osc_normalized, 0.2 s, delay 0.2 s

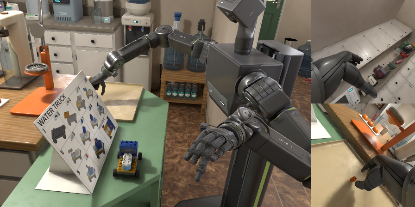R 589 -397 64, 0 0 -100, 100 -5 0, 17, tips 13 19 105, 13 60 106, 5 36 63, -8 34 56, -18 33 50. L 420 517 338, 66 56 -50, -38 -32 -87, 81, tips 13 10 103, 18 -89 104, 3 -90 105, -11 -90 102, -24 -88 86. Base. Camera 596 888 690, -21 -86 -47, -98 22 4

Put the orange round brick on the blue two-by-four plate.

[0.000, 0.000, 0.000, 0.000, 0.000, 0.000, 0.59, 0.000, 0.000, 0.000, 0.000, 0.000, 0.000, 0.000, 0.000, 0.000, 0.000, 0.000, 0.000, 0.000, 0.000, 0.000, 0.000, 0.000, 0.000, 0.000, 0.000, 0.000, -1.00, 0.000, 0.000, 0.000, 0.000, 0.000, 0.000, 0.000, 0.000, 0.000, 0.000, 0.000, 0.000, 0.000, 0.000, 0.000, 0.000, 0.000, 0.000]
